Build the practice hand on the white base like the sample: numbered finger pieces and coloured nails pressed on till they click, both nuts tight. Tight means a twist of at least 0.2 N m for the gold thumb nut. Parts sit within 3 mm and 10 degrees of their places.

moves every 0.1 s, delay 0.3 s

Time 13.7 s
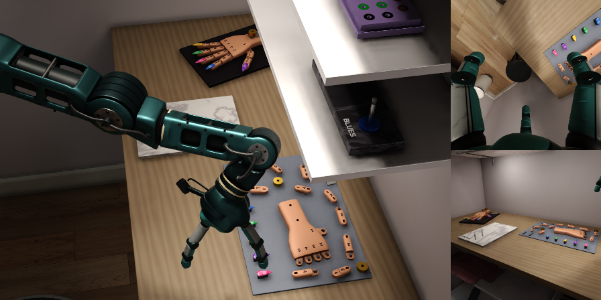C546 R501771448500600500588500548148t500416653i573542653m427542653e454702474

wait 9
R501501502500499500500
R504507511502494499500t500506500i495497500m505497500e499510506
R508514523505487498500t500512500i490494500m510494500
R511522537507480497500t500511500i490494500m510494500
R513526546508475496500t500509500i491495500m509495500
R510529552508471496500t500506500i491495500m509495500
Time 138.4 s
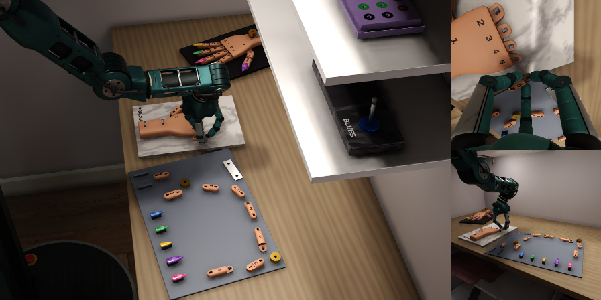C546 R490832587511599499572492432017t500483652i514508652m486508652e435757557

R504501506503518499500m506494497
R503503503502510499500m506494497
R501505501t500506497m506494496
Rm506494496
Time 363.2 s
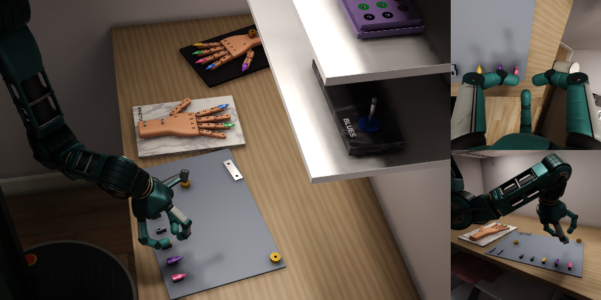C546 R473815479536590473486477404025t500479637i518510636m482510637e407780523

R501530496514503518500
R501517499513501516500
R500507501508500510500
hold
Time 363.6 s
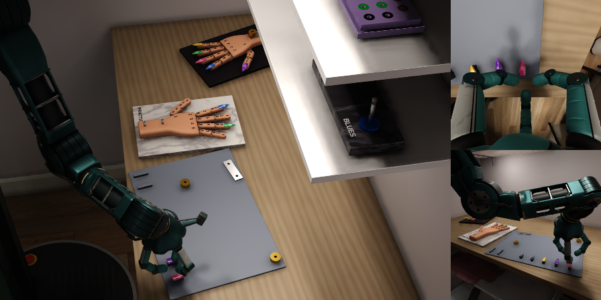C546 R472832474508599493478495403025t500479637i518510636m482510637e419771509

hold
hold
hold
hold
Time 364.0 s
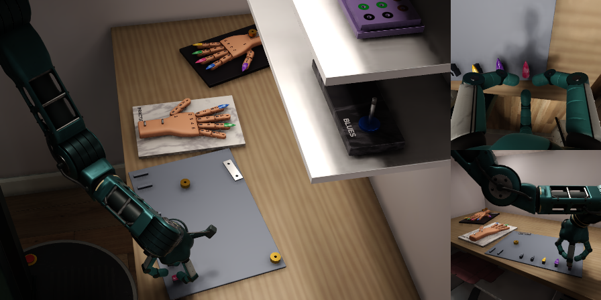C546 R472834475500600500478500402025t500479637i518510636m482510637e424766505

R501506499500499500500
R501512499500498499500
R501513499500498499500
R501512499
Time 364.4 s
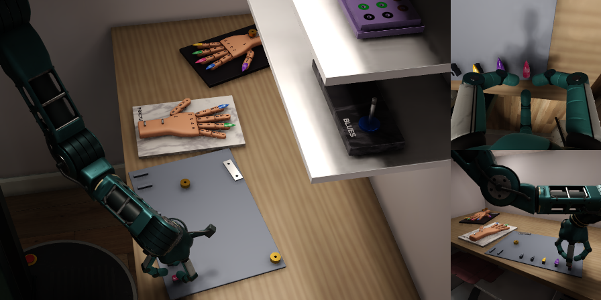C546 R472834475500600500479500402025t500479637i518510636m482510637e424766505

R501510499499499500500
R500507500
R500503500
hold
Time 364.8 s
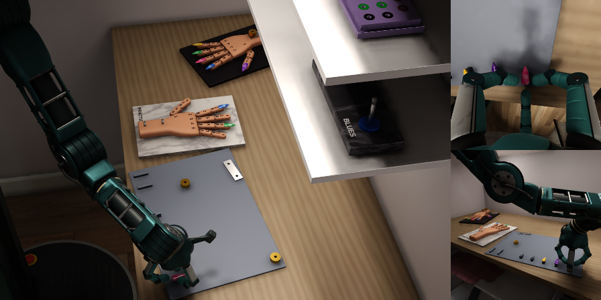C546 R472840474500600500481500402025t500479637i518510636m482510637e425764503

hold
Rt500504500i498499500m503498500
Rt500506500i496498500m505497500
hold
Rt500504500i496498500m505497500
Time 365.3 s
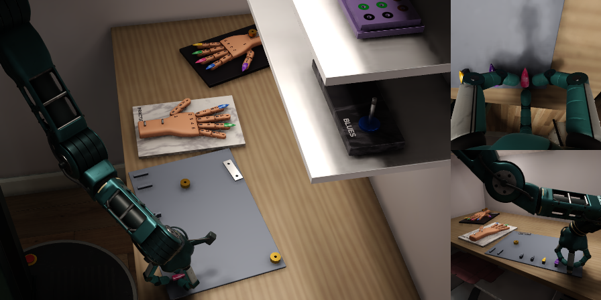C546 R472841474500600499481500402024t500480637i518510636m483510637e426764503

Rt500499500i496498500m505497500
Ri496498500m505497500
Ri496498500m501500499
R500501500t500501499i499499499m502499498
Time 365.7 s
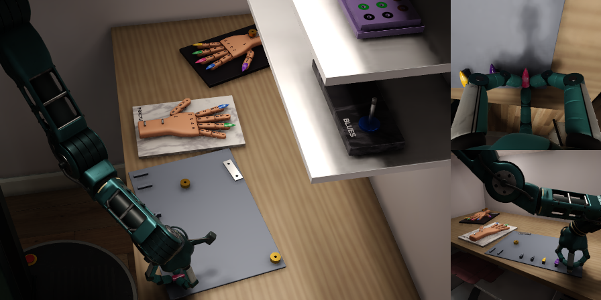C546 R472841474500600500481500402014t500484637i514508636m488507637e426764503

Rt500503498i498499498m503498497
hold
R500500501
R500497501t500502500m502499499
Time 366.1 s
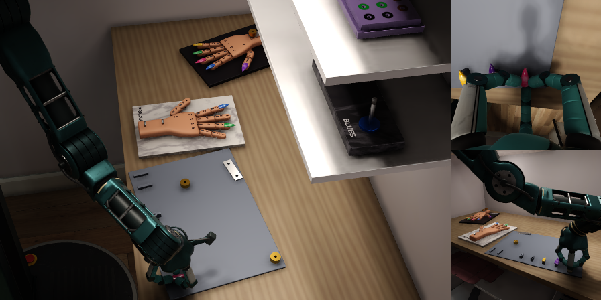C546 R472841474500600500481500402011t500484636i512507636m490506636e425764503

R500495500
R501491500
R501489500
R500489500
R499489500
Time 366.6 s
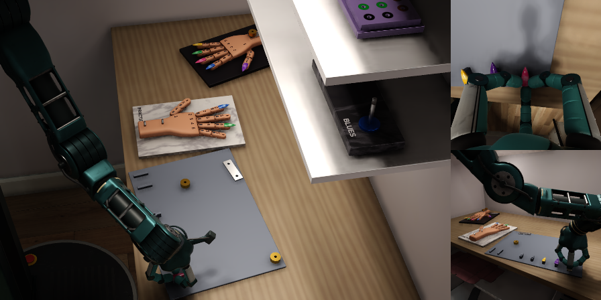C546 R472839474500600500481500402010t500485636i511507636m491505636e425765504

R500493500
hold
R500500500
hold
